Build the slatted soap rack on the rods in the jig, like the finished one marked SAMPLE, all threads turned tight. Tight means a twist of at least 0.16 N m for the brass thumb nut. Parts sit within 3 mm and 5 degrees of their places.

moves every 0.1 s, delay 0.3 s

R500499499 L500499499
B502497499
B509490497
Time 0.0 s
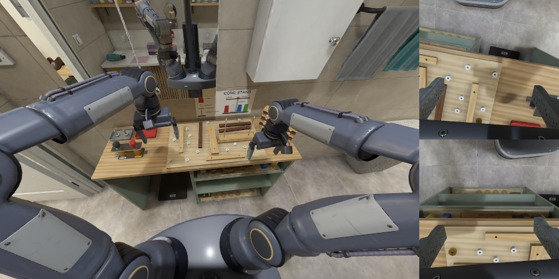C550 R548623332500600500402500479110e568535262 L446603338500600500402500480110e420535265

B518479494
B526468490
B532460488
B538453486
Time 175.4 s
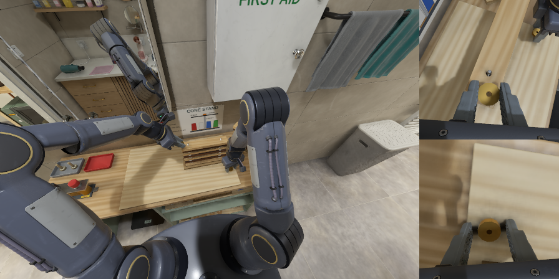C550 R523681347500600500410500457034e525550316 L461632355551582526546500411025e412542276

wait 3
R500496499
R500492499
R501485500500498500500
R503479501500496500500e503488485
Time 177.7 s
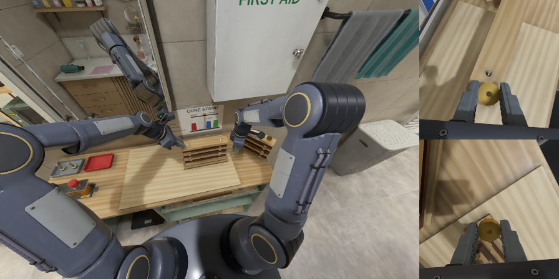C550 R528647358500600500475500403027e542538299 L461632355551582526546500411025e412542276

R494483512500481500500
R494483513500481500500
R492484513500481500500
R490484512500481500500
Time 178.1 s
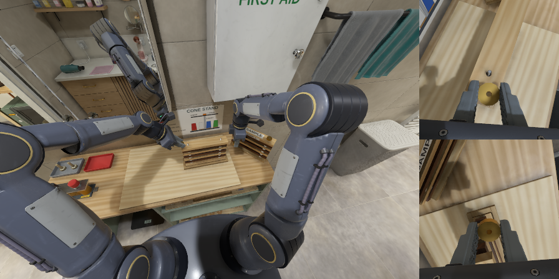C550 R526639364500600500506500400027e544539300 L461631355551582526546500411025e412542276

R488486511501481500500e493502506
R488488510501483500500e492502506
R487492507500487500500e494503506
R488497503500492500500
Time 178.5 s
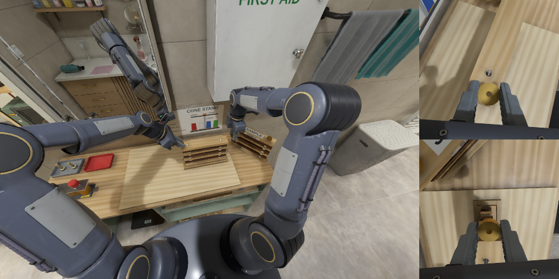C550 R522633370500600500533500406027e543540302 L461632355551582526546500411025e412542276

R490501499500496500500
R492502497
R495502496
hold
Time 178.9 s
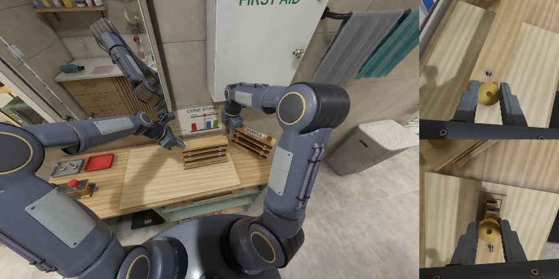C550 R517632372500600500546500411027e541541304 L461632355551582526546500411025e412542276

hold
R500499499
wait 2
R494500496
R488500493
R483500490
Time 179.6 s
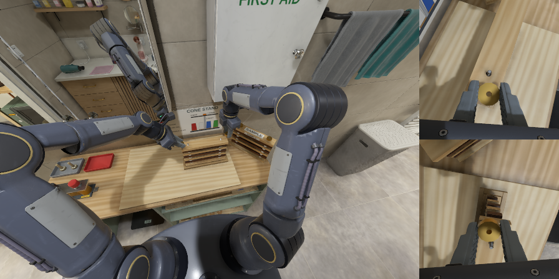C550 R516633371500600500546500411027e541541304 L461632355551582526546500411025e412542276

R483499490
R486500492
R491501494
R496502497
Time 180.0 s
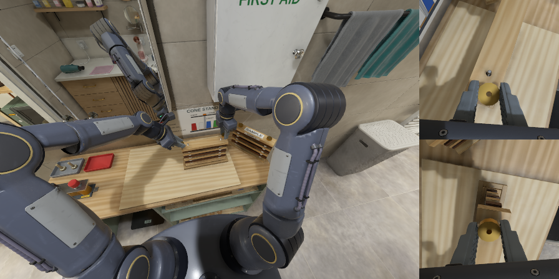C550 R511633369500600500546500411027e539540304 L461632355551582526546500411025e412542276

R499502498
R500503499
R500504499
R500505499
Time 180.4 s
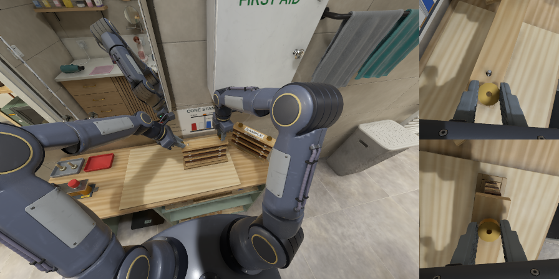C550 R507634367500600500546500411027e538540303 L461632355551582526546500411025e412542276

R500505499
hold
hold
L505499502
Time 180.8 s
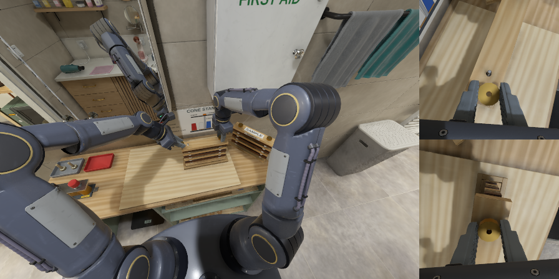C550 R507636367500600500546500411027e537541304 L461632355551582526546500411025e412542276

L511499505
L515499507
L515499507
L512500505
L507501503
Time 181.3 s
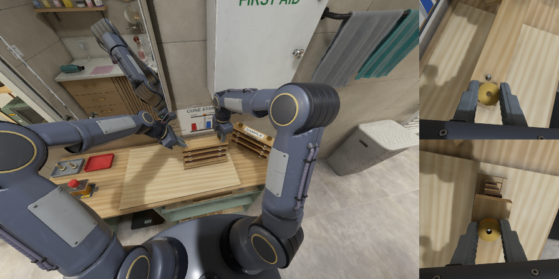C550 R507636367500600500546500411027e537541304 L463632357551582526546500411025e414542278

L503501501
L502502500
L501503499
L500505499
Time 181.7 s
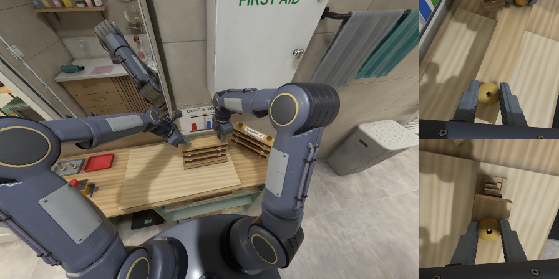C550 R507636367500600500546500411027e537541304 L468632359551582526546500411025e415543281

L499506499
L500506499
L500503499
hold
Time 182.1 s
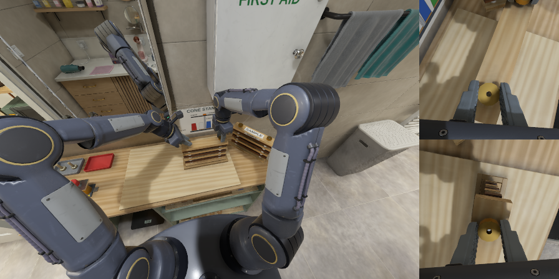C550 R507636367500600500546500411027e537541304 L468634359551582526546500411025e415544282

hold
L501501499500500500514
hold
L501500499
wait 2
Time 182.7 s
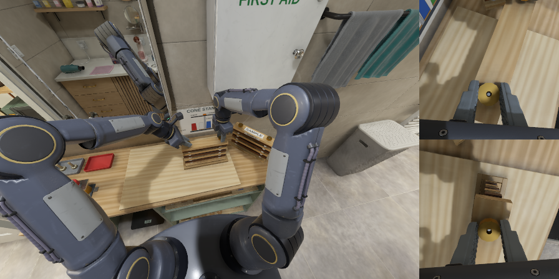C550 R507636367500600500546500411027e537541304 L468635359551582526546500411025e415544282

hold
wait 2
L498498498
L495496497
L490491494500500501500
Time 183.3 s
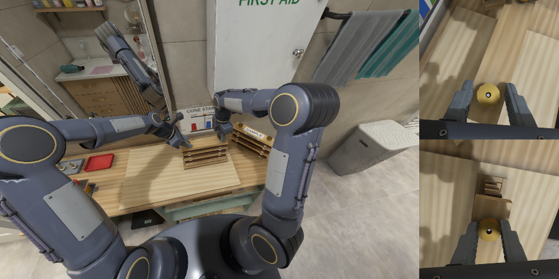C550 R507636367500600500546500411027e537541304 L468635359551582526546500411039e415544282

L485486491499500503500
L486485491496500507500
L494490496494500512500
L503494500492501515497
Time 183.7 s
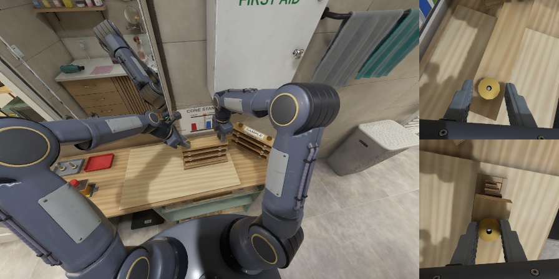C550 R507636367500600500546500411027e537541304 L465633358550583526546500411039e415543280

L507498502491501517500
L506501503491500517500
L506503503492500517500
L505505502492500516500
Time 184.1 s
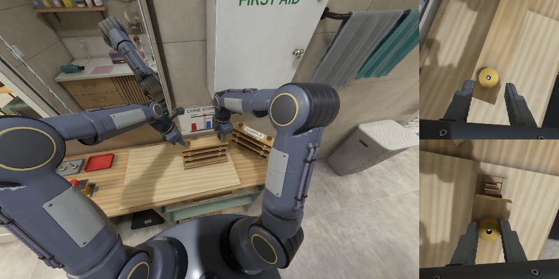C550 R507636367500600500546500411027e537541304 L463629357535592518545500411039e420540278

L504506501493500516500
L503509500494500514500
L501511499496500510500
L500511499497500505500
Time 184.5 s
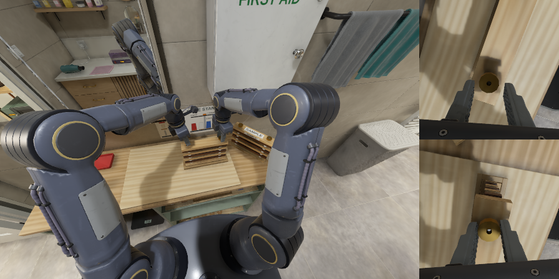C550 R507636367500600500546500411027e537541304 L466631358512599506545500411036e433542285

L500509499
hold
hold
hold
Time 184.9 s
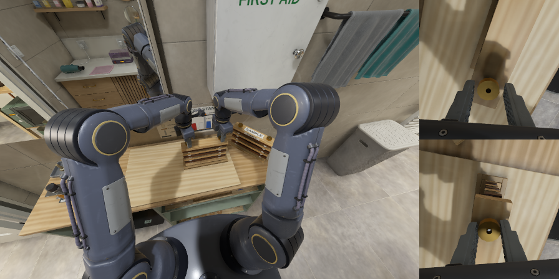C550 R507636367500600500546500411027e537541304 L466635358500600500545500411036e441545290

L500500499500500500464
hold
hold
hold
hold
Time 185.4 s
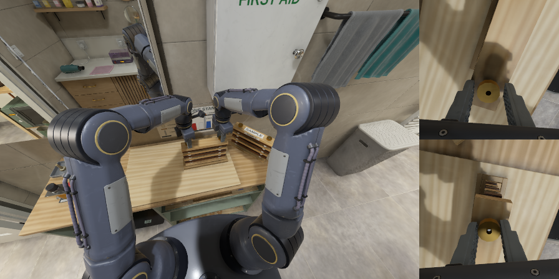C550 R507636367500600500546500411027e537541304 L466636358500600500545500411036e442545291

hold
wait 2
R500501499500508500500 L500499499500508500500
R500501499500518500500 L500499499500519500500e491502503
R500501499500535500500 L500499499500535500500
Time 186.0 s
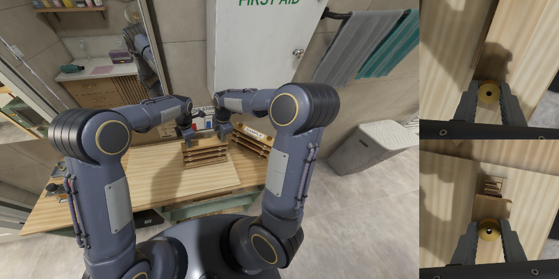C550 R507636367500600500546500411027e537541304 L466636358500600500545500411025e442545291

R500501499500548500500 L500499499500548500500
R500501499500556500500 L500499499500555500500
R500501499500557500500e481499495 L500499499500556500500
R500501499500558500500 L500499499500557500500
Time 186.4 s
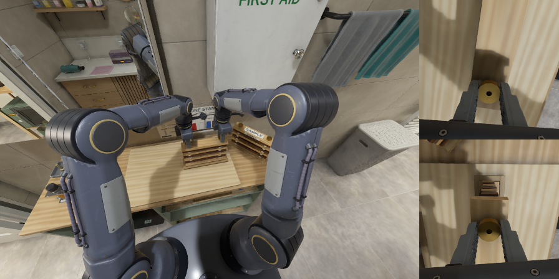C550 R507636367500600500513500401027e534540303 L466636358500600500511500401025e437546292

R500501499500558500500 L500499499500557499500
R500501499500558500500 L500499499500557500500
R500501499500557500500 L500499499500556500500
R500501499500559500500e478502495 L500499499500558500500
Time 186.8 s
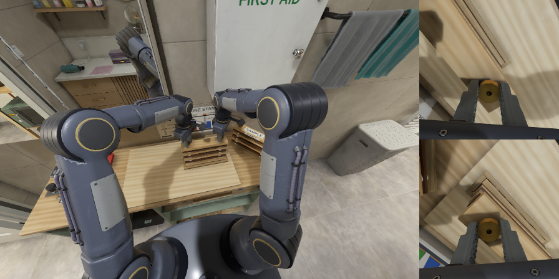C550 R507636367500600500447500415027e529540301 L466636358500600500445500416025e433548293

R500501499500557500500 L501499499500557500500
R500501499500558500500 L501499499500557500500e485510508
R500501499500557500500 L501499499500556500500
R500501499500558500500 L501500499500557500500
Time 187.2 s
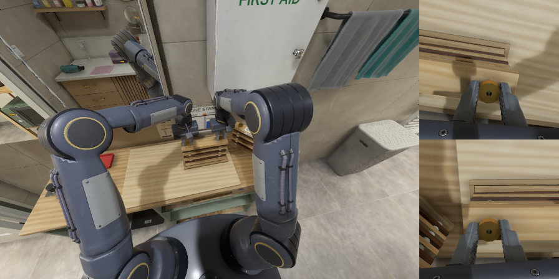C550 R507636367500600500402500481027e522540300 L466636358500600500402500482025e428550295

R500501498501557500500e474507496 L502500499500557500500
R500501499501557500500 L502500499500557500500
R500501499500558500500 L502500499500557500500
R500501499500558501500 L502500499500557500500
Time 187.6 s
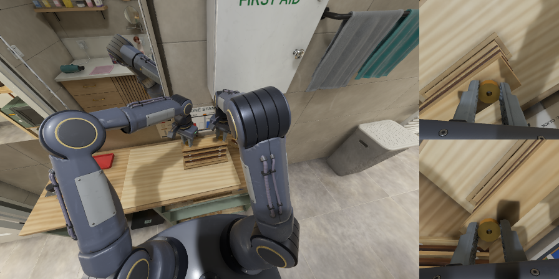C550 R507636367500600500425500566027e511542297 L466636358500600500426500567025e421554298

R500501499500554501500 L502500499500554500500
R500501499500542500500 L502500498500541500500
R500501499500527500510e484509499 L502499498500526500511
R500501499501514500509 L502499498500513500500
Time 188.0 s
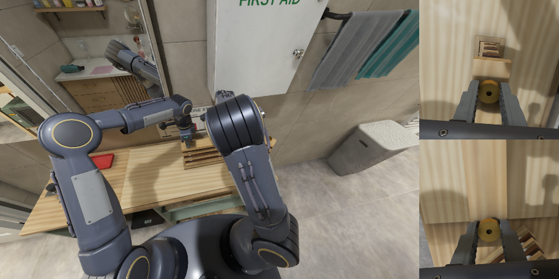C550 R508636367500600500486500599027e504544296 L466636358500600500488500599025e418557300

L502499499500505500500
hold
hold
hold
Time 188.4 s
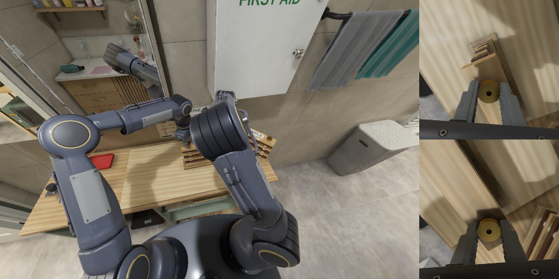C550 R507636367500600500530500595036e498547295 L466636358500600500531499595035e416559301

hold
R500499499
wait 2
R500499499500492500500 L500500498500492500500
R500498499500482500500 L500500498500481500500
R501498499500466500500 L500500499500465500500e504497499
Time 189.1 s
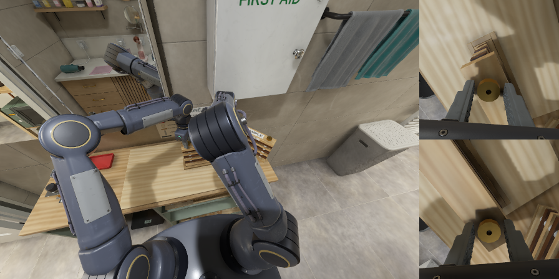C550 R507637367500600501530499595036e497547295 L466636358500600500531500595036e416559301

R501498499500453500500 L500499499500453500500
R501499499500445500500 L500499499500445500500
R501499499500444500500 L501499499500444500500
R500499499500444500500 L501499499500444500500
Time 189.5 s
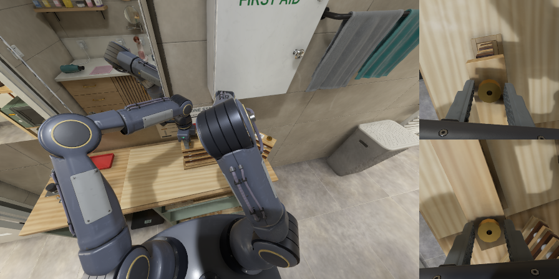C550 R507636367500600500486500599036e503544295 L466636358500600500487500599036e417557300

R500499499500444500500 L500499499500444500500
R500500499500442500500e519497506 L500499499500442500500
R500500499500442499500 L500500499500442500500
R500499499500444499500 L500499499500444500500
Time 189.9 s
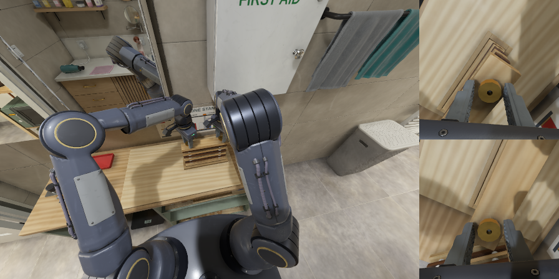C550 R507636367500600500419500559036e514541297 L466636358500600500420500560036e422553297

R500499499500444500500 L500499499500444500500e510495497
R500499499500444500500 L500499499500443500500
R500499499500444500500 L500499499500444500500
R500499499500443500500 L500499499500444500500
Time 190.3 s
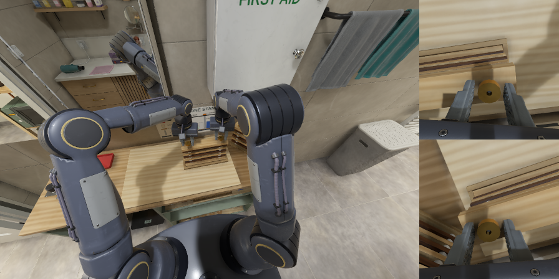C550 R507636367500600500402500481036e522540299 L466636358500600500402500482036e428550295

R501500499500443500500 L500499499500444500500
R500500499500443500500e514502505 L500500499500443500500
R500499499500444500500 L500499499500443500500
R499499499500444500500 L500499499500443500500
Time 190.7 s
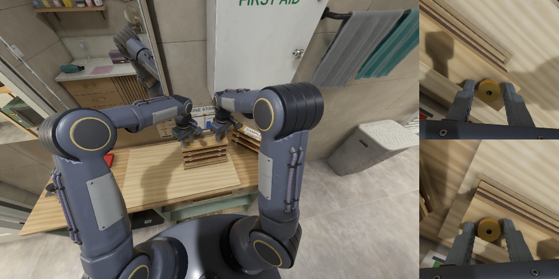C550 R507636367500600500446500416036e530540302 L466636358500600500445500417036e433548293

R500499499500446500500 L500499499500445500500
R500499499500459500500 L500500499500460500500
R500499499500474500464 L500500499500474501464e504499500
R500499499501487500500 L500499499500487501500
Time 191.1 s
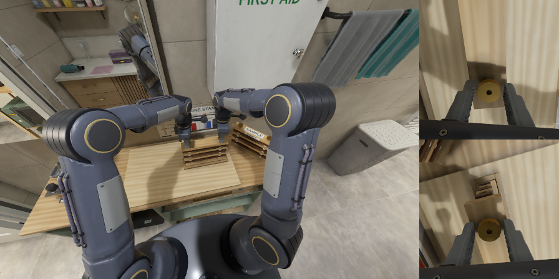C550 R507636367500600500513500401036e534540303 L466636358500600500513500401036e438546292

L499499499
hold
hold
hold
